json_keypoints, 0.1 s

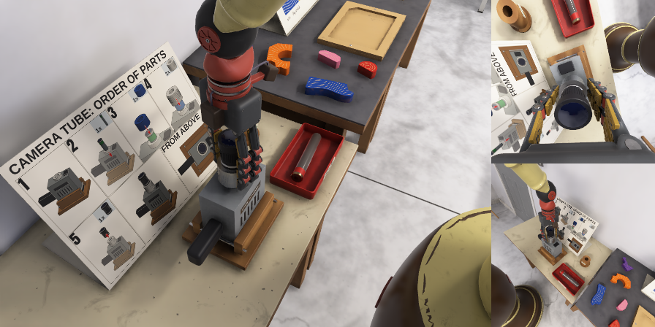R 524 23 189, -1 0 -100, -99 16 1, 63. Camera 213 402 756, 39 -53 -75, -80 -60 0
{"arm": {"points": [525.1, 23.7, 308.8, 565.4, 16.7, 188.6, 483.4, 29.6, 189.0]}}

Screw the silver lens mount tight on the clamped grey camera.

{"arm": {"points": [526.0, 24.0, 308.3, 563.2, 39.2, 187.9, 486.2, 8.3, 188.8]}}
